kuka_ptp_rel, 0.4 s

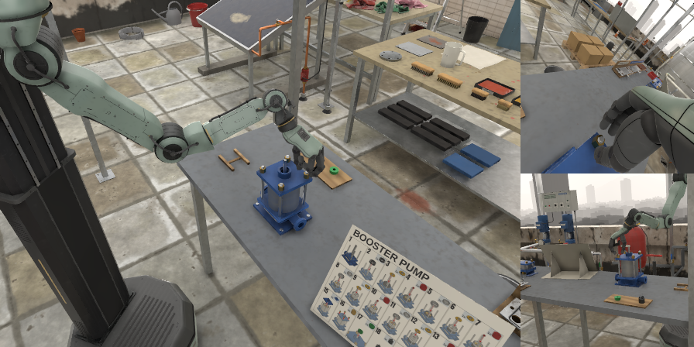R joints -37 35 76 -28 -86 47, 679 353 232, 0 0 -100, 97 -24 0, 30, tips 19 32 149, 30 80 150, 8 81 150, -13 48 80. Torso joints 822. Base. Camera 850 -624 1049, -25 72 -65, 95 33 0

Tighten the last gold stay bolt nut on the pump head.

PTP_REL {A1 -2.22, A2 -4.07, A3 16.85, A4 0.22, A5 -11.02, A6 -6.12}
GRIP(30.3)
